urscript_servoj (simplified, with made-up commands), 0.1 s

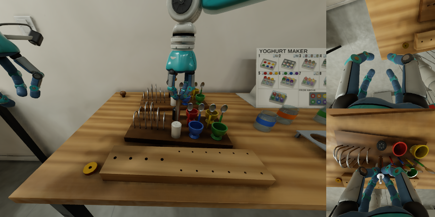R joints 90 28 -84 78 94 -80 -158, 492 -50 144, 0 0 -100, -70 -71 0, 10, tips 0 -11 122, 11 0 122, 0 12 122, -12 0 123. L joints 90 81 -91 123 -82 74 -2, 384 311 190, 0 0 -100, 50 -87 0, 44, tips 0 28 123, 28 0 123, 0 -28 123, -29 0 123. Torso joints 447. Base. Head 0 30. Camera 167 0 284, 86 0 -50, 0 -100 0
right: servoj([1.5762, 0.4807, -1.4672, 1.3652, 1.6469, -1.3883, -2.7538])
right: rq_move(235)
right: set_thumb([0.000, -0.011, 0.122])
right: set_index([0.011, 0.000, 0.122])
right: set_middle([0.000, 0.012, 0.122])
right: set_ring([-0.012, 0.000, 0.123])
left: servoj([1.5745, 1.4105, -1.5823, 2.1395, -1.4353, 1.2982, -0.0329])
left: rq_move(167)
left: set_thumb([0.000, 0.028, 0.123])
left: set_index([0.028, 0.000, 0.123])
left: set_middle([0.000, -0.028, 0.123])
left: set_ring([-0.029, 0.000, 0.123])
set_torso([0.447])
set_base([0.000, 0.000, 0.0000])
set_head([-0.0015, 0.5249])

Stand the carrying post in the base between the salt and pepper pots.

right: servoj([1.5752, 0.4760, -1.4676, 1.3592, 1.6458, -1.3875, -2.7551])
right: rq_move(255)
right: set_thumb([0.000, -0.001, 0.117])
right: set_index([-0.005, -0.001, 0.113])
right: set_middle([0.000, 0.000, 0.116])
right: set_ring([0.004, -0.001, 0.113])
left: set_thumb([0.000, 0.029, 0.123])
left: set_middle([0.000, -0.029, 0.123])
set_base([0.000, 0.000, -0.0004])
